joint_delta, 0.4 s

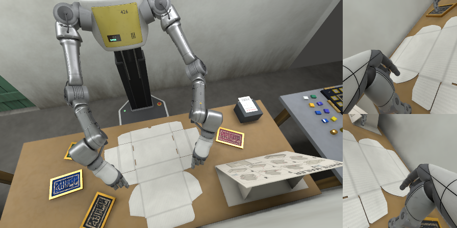R joints 46 15 -18 65 40 -59 -17, 820 -137 70, 11 8 -99, 79 60 14, 48, tips 11 7 134, 16 94 136, 7 47 80, -10 43 71. L joints 43 28 -23 69 51 -56 -16, 811 235 71, 12 -8 -99, -81 56 -14, 47, tips 11 -7 134, 16 -95 136, 6 -47 80, -11 -44 71. Torso joints 833. Base. Camera 1035 53 877, -53 14 -83, 25 97 0

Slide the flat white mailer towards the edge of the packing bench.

R496489494454506543474499t500500500m500500500r500500500 L495484493456505537469501t500500500i500499500m500501500r500500499
